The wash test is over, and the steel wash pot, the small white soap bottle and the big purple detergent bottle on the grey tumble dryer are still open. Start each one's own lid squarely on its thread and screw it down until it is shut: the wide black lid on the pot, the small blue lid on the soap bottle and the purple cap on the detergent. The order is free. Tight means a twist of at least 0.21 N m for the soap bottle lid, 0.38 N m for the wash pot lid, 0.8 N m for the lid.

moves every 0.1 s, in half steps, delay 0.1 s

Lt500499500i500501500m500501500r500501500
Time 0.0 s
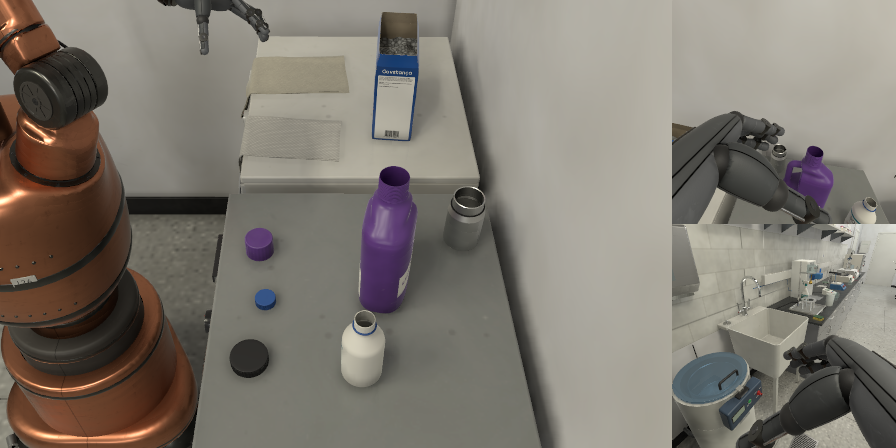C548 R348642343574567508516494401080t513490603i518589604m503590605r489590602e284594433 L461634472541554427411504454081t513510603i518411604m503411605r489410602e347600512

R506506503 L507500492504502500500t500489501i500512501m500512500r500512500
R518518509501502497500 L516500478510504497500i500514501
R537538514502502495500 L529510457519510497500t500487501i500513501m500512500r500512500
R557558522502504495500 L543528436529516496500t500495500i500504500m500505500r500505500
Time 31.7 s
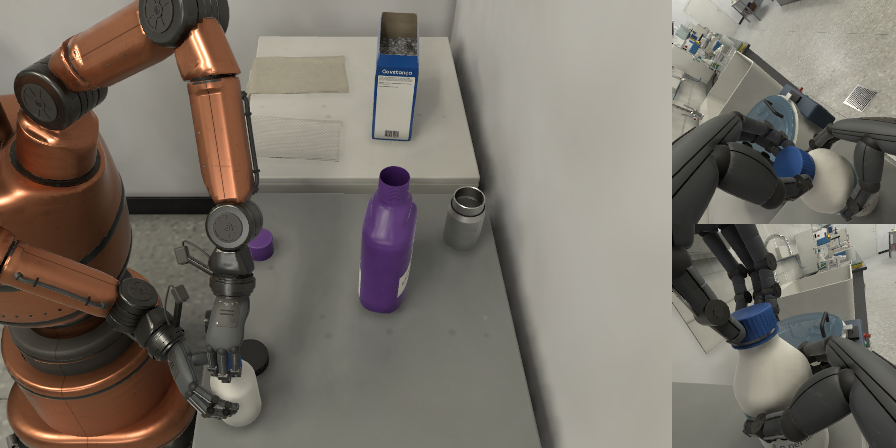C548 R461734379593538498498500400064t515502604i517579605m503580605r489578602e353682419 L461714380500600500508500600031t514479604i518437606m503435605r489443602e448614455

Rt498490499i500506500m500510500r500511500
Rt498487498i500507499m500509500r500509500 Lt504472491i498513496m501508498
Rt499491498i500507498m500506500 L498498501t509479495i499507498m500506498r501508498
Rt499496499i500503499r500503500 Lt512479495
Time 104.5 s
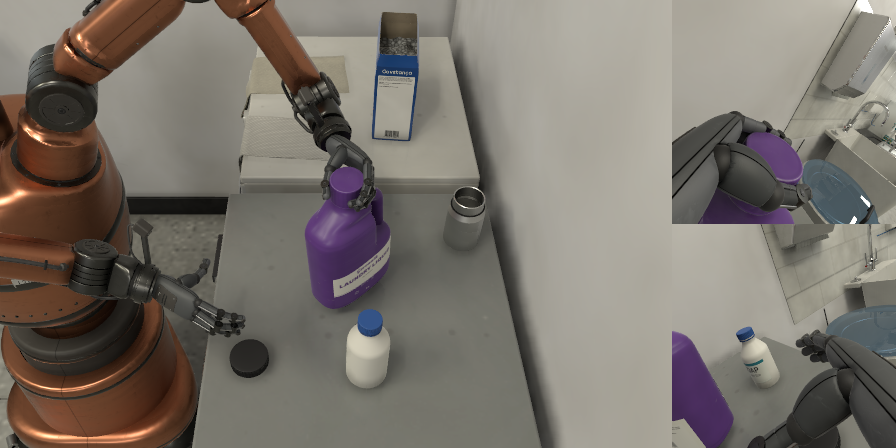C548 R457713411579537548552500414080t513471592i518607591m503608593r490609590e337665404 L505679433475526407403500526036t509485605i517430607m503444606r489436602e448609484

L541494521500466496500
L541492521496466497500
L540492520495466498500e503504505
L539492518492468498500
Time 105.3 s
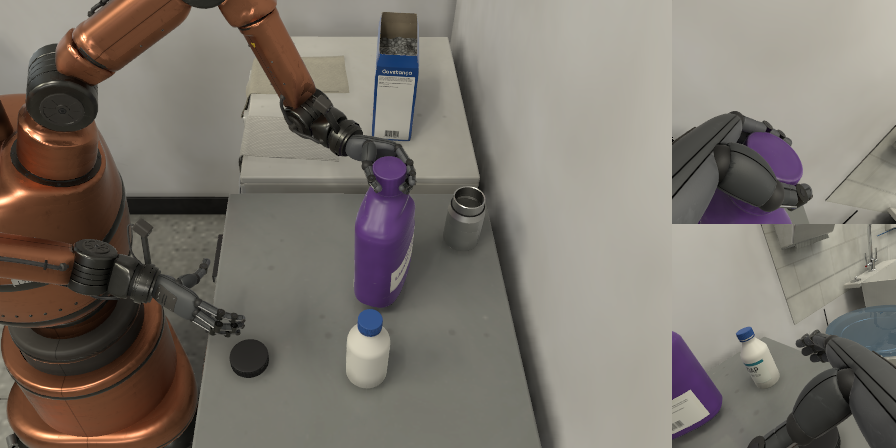C548 R457713411579537548552500414080t513471592i518607591m503608593r490609590e337665404 L525680441521513403402501479036t509485605i517430607m503445606r489436602e451613485

L502514504499494498500
L498516501
L496512500503500501500
L496506500
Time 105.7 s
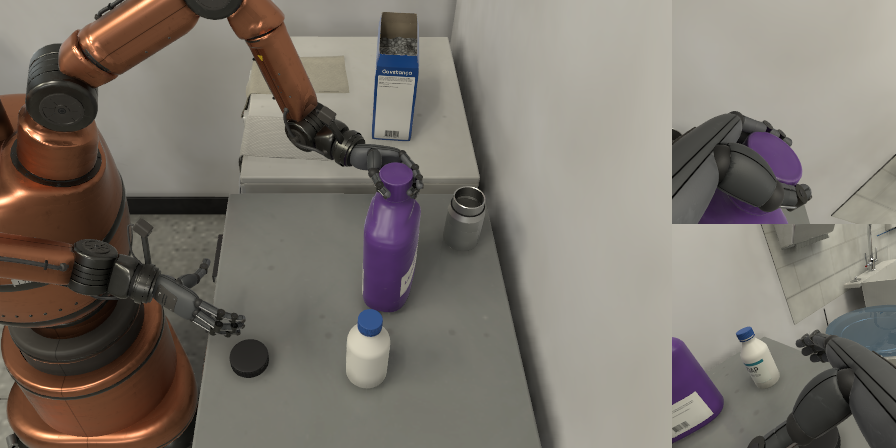C548 R457713411579537548552500414080t513471592i518607591m503608593r490609590e337665404 L528684442527509404404501473036t508485605i517430607m503445605r489436602e454618485

hold
L496502502
L496502502504500503500
hold
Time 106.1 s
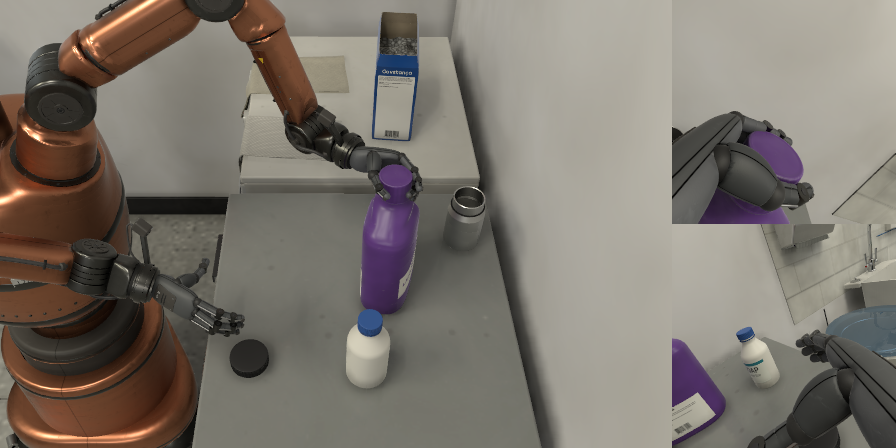C548 R457713411580537548552500414080t513471592i518607591m503608593r490609590e337665404 L528685442527510404404501473036t511485605i518430607m503445605r489437602e454619485

hold
R497508506500498500500t500503503i500496504m500494505r500494505 L497506499498500501500t502478496i499510500m501509496r500501500
R493518513t500510507i500490508m500488509r500488509 Lt501493499i500503500m500503499r500501500
R487538523500496500500t500511507i500489508r500488508 Lt500501500i500499500m500499500r500499500
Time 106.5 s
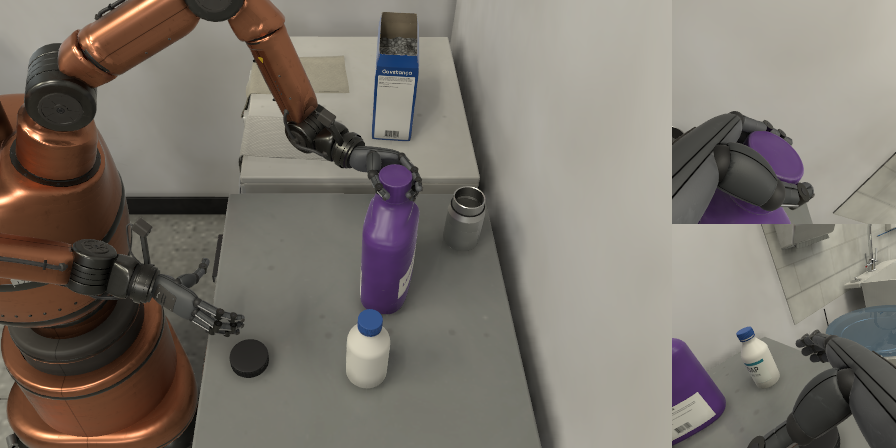C548 R457714411579537548552500415080t513471592i518607592m503607594r490608590e337666404 L528685442526510404404501474036t511485605i518430607m503445605r489437602e454619485

R484554529500494500500t500509506i500494504m500495504r500494504 Lt499503500i500497501m500497500r500497500
R482560534500492500500m500499500r500497502 Lt499505500i500499501m500495500r500494500
R482558534500492500500t500502501i500495502m500497501 Lt500518500i500490499m500470499r500481500
R486544525500494500500t500494496i500497502m500498501 Lt501525497i499488497m500470500r500477500
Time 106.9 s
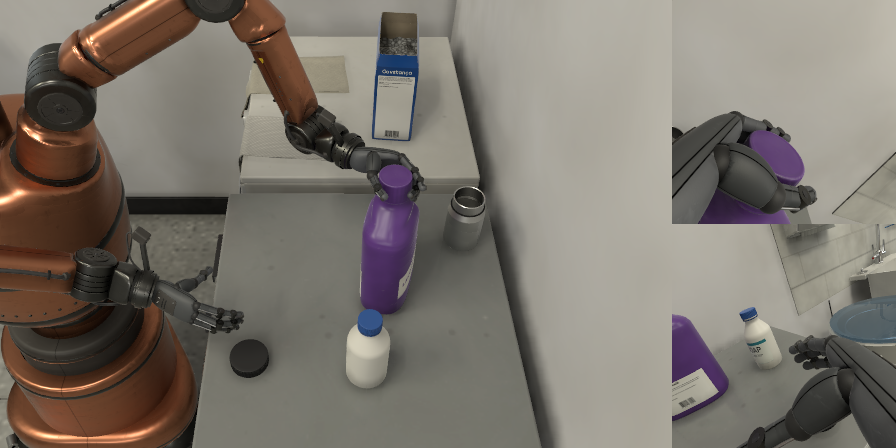C548 R453724417577537551555500417080t513482600i518598599m503598601r490597598e335675404 L528685442526509404404501474045t511490605i518423607m503442606r489434602e455619485

R491528514t500500499 L497504499t502525494i499486496m500476500
R497512506500498500500t500508502i500498501m500498500 Lt502512497i498490496m500489499
Rt500524507i500489503m500493501 L496500502t501501500i498494497r500496500
Rt500501501i500501500m500501500 L496490509t500495502
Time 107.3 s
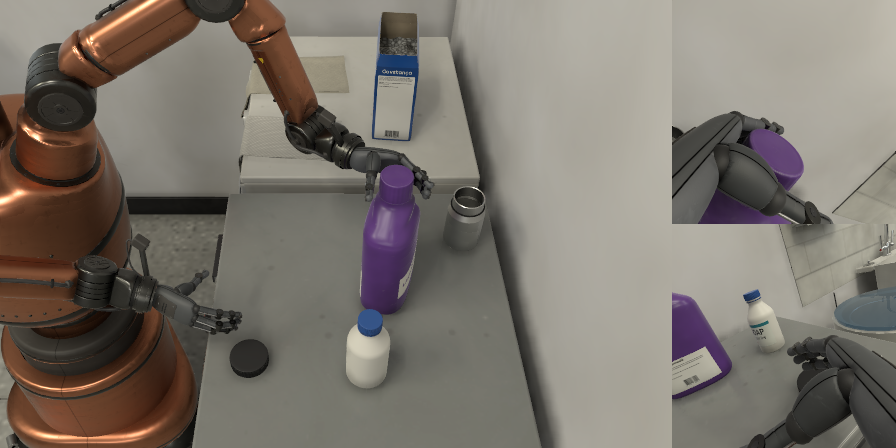C548 R451731421576537554558500419080t513482599i517595601m503595602r490596599e334682405 L528685442526510404404501474081t513515601i518408603m503412606r489412602e454619485

Rt500504501i500496502m500498501 L494476514i499498499r500499500
Rt500488496i500506498m500504499 L493458517i500499500
Rt500493498m500502500 L494442519503500501500t500496502i501502501r500503500
L498430522510500502500t500497501i501505502m500503500
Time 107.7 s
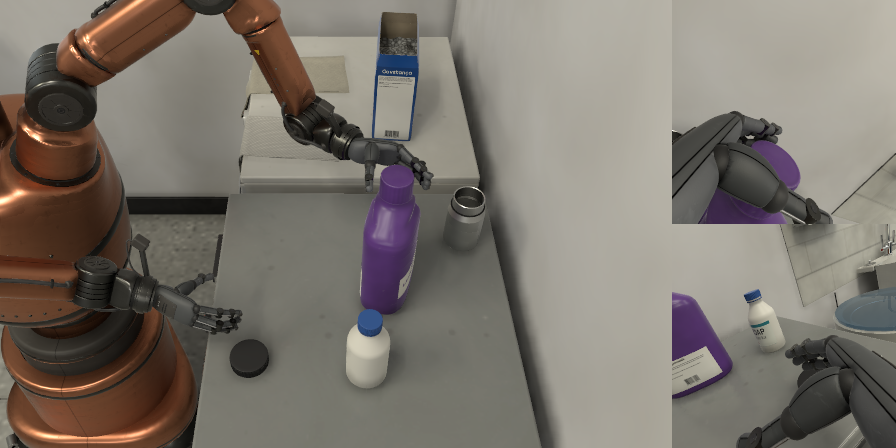C548 R451731421575537554558500419080t513490602i517591603m503593602r490596599e334682405 L527680444527510404404501473081t513511603i516408603m503410605r489410602e452615485

Rt500498499m500501500 L502426526520500503500i501506502
L509442534539500504500
L514464543556502507500
L520484546564502509500
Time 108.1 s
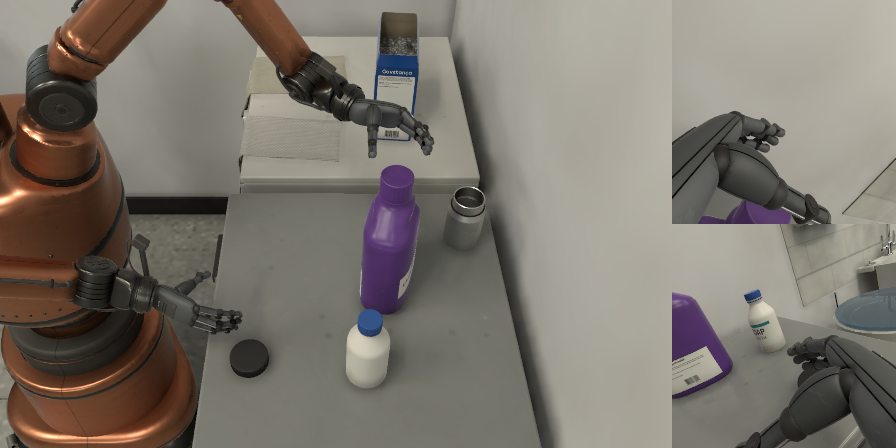C548 R451731421575537554558500419080t513484600i518595601m503596602r490596599e334682405 L527667450526526407404503473081t513508604i517413605m503413605r489412602e441602483

L527498547566502508500
L539518543564504509500
R500500500 L551538541564504509500
L561558533557502508500e542540503
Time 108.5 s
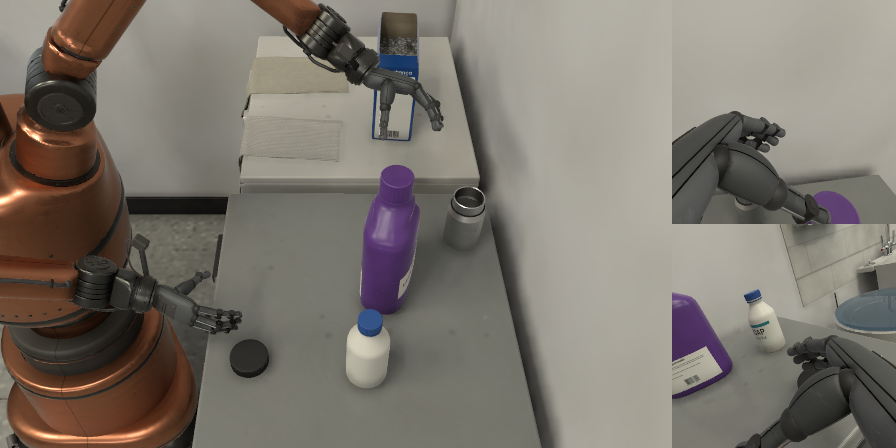C548 R451731421575537554558500419080t513484600i518595601m503596602r490596599e334682405 L533668461521568429403507478081t513508604i518414605m503413605r489413602e436598481

L565572529551502507500
L565580524544502506500
L564582518540504506500
L564584518538504507500
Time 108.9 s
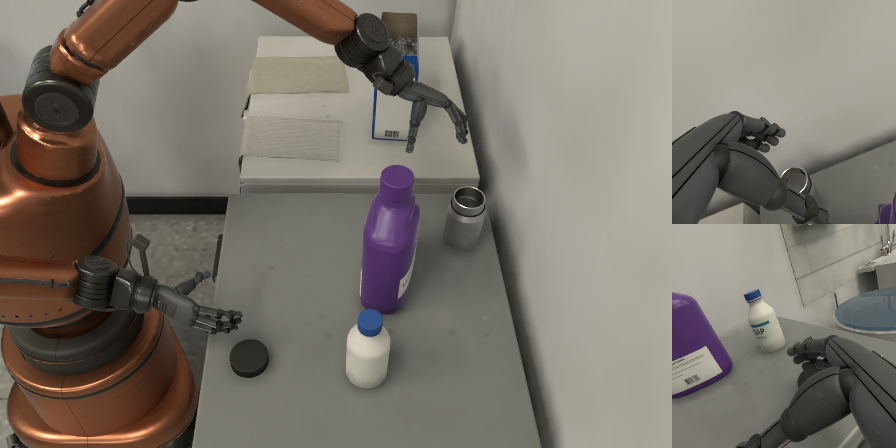C548 R451731421575537554558500419080t513484600i518595601m503596602r490596599e334682405 L546683469515590460402509482081t513508604i518414605m503413605r489413602e448609480

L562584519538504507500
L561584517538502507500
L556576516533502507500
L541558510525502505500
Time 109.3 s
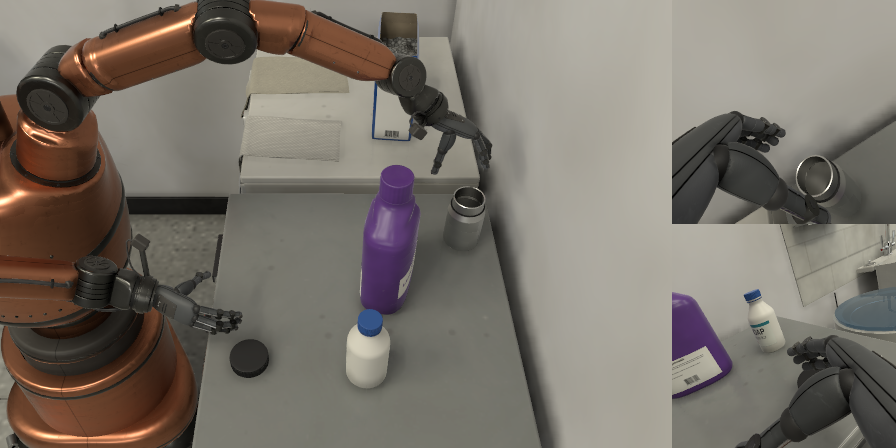C548 R451731421575537554558500419080t513484600i518595601m503596602r490596599e334682405 L560701475509599486401507487081t513508604i518414605m503413605r489413602e461631470

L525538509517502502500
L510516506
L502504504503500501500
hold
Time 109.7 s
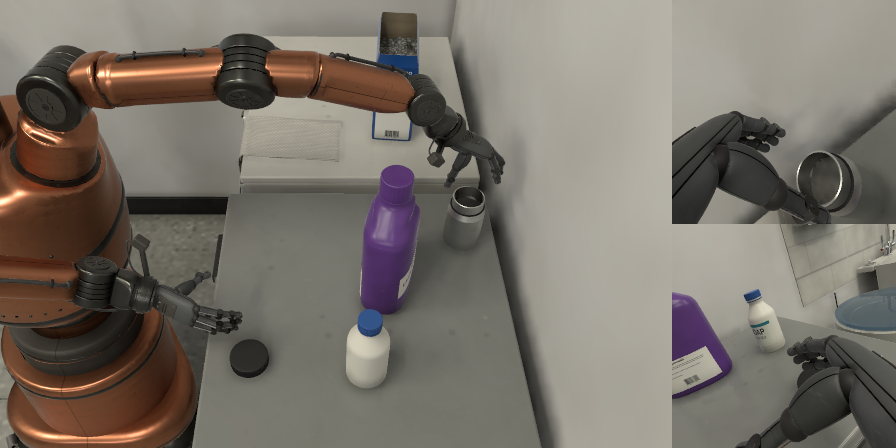C548 R451731421575537554558500419080t513484600i518595601m503596602r490596599e334682405 L567710476506600500401505489081t513508604i518414605m503413605r489413602e465647468

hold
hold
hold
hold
